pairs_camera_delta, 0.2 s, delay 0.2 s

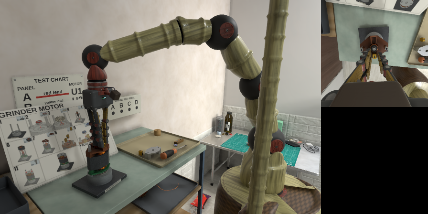R -206 114 694, 0 97 23, 51 -20 84, 20. Camera 440, 0 -97 -22

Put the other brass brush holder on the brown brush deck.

position x=+6 y=-50 z=-1 rotation rx=+0.2 ry=-0.5 rz=+0.2 grip=+3
